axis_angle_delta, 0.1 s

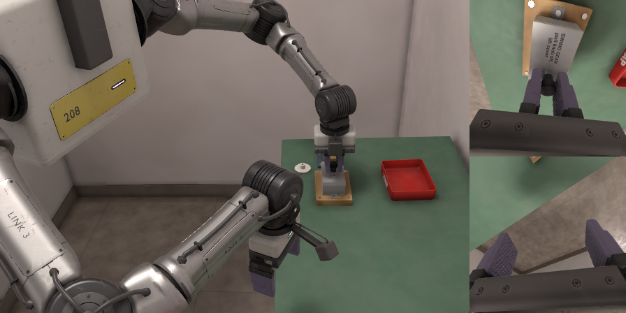R 448 -24 171, 0 0 -100, 0 -100 0, 94. L 400 408 95, 0 0 -100, 92 39 0, 19. Camera 724 -558 808, -45 70 -55, 87 48 -9

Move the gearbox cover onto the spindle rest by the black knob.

right position: 0.0 0.1 0.0; rotation: 0.38 -0.11 -0.92 0.1
left position: 0.0 0.0 1.2; rotation: 0.16 -0.97 -0.20 0.1; gripper: 0.0
